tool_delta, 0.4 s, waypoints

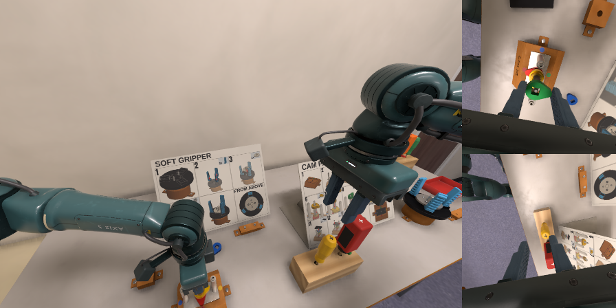R 204 253 214, 0 100 1, -30 -1 96, 34. L -82 462 184, -1 100 0, -30 0 95, 40. Base. Head -8 32. Camera 591, 0 53 85, 100 0 0

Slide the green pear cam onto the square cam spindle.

L500500529500500501492 E500501
